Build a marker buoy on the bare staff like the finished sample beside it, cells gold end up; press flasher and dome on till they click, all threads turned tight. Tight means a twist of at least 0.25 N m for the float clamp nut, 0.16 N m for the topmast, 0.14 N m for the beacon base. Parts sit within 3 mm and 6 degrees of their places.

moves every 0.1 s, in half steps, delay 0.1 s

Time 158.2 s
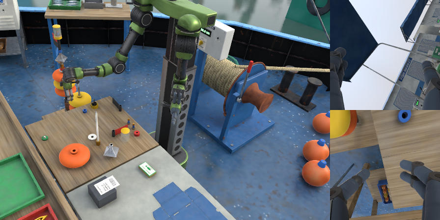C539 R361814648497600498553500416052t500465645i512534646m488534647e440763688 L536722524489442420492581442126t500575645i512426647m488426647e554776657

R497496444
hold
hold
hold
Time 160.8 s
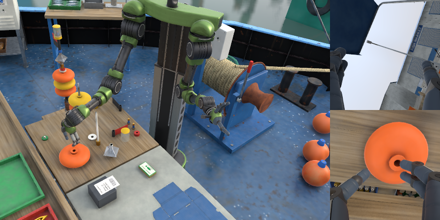C539 R394814543499600500580501441052t500465645i512534646m488534647e444755612 L601722513523442422516581444126t500575645i512426647m488426647e562776643

hold
hold
hold
hold
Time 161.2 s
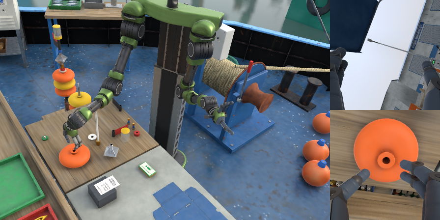C539 R396814540500600500582500442052t500465645i512534646m488534647e445755609 L603722514524441423518581444126t500575645i512426647m488426647e562776642

hold
hold
hold
hold
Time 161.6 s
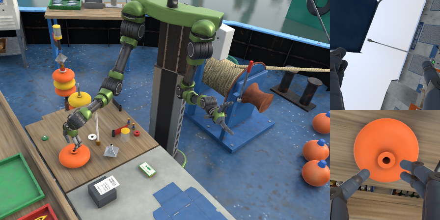C539 R396814540500600500582500442052t500465645i512534646m488534647e445755609 L604722513524442423518581444126t500575645i512426647m488426647e562776642

R500500504
R502512502
R504526502
R504536502
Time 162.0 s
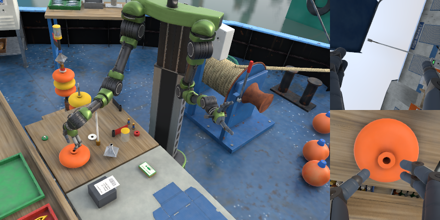C539 R396815540500600500582500442052t500465645i512534646m488534647e445755609 L603722514524442423518581444126t500575645i512426647m488426647e562776642

R504542502
R504542502
R504542502
R502536502
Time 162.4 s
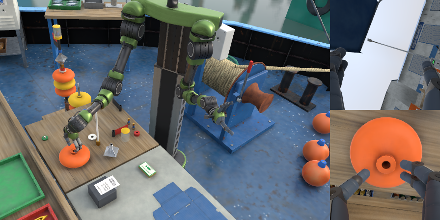C539 R396822540500600500582500442052t500465645i512534646m488534647e445754609 L603722514524442423518581444126t500575645i512426647m488426647e562776642

R502530502
R500524502
R500520502
hold
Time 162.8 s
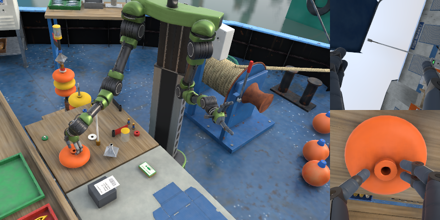C539 R397827540500600500582500442052t500465645i512534646m488534647e445753608 L603722514524442423518581444126t500575645i512426647m488426647e562776642

hold
hold
Rt500504500i500496500m500496500
Rt500505500i500495500m500495500
hold
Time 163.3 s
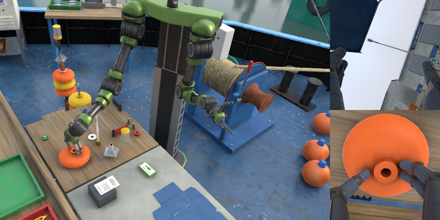C539 R397828540500600500582500442049t500466645i512533646m488533647e445753608 L604722514524442423518581444126t500575645i512426647m488426647e562776642

Rt500505500i500495500m500495500
Rt500505500i500495500m500495500
Rt500505500m500495500
Rt500505500i500495500m500495500
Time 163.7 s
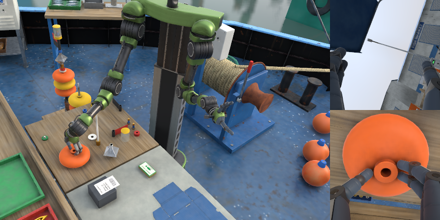C539 R396828540500600500582500442039t500472645i512528646m488527647e445753607 L603722514524442423518581444126t500575645i512426647m488426647e562776642

Rt500505500i500500501m500501500
Rt500509497i500493498m500493498
Rt500519493i500486496m500485496
Rt500526489i500479493m500478493
hold
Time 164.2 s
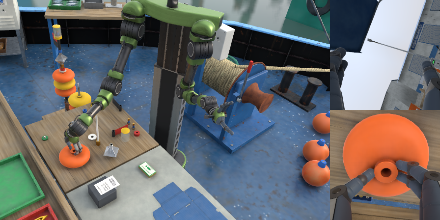C539 R396828540500600500582500442033t500475645i512526646m488525646e445753608 L603722514524442423518581444126t500575645i512426647m488426647e562776642

Ri500479493m500479493
hold
R502500502
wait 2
R502486502
R502472504500502500500
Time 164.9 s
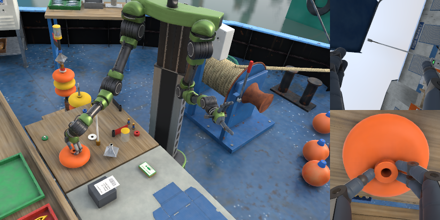C539 R397828540500600499582500442033t500476645i512525646m488525646e445753608 L603722514524442423518581444126t500575645i512426647m488426647e562776642

R497452510500506500500
R492438519500510500500
R482430543500512500500
R474432568500510500500
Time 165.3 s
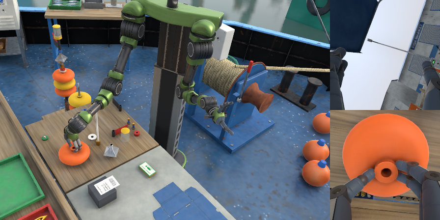C539 R396821541500600500580500440032t500476644i512526646m488525646e445755609 L603722514524442423518581444126t500575645i512426647m488426647e562776642

R465442599
R461454625
R467472646
R474486656
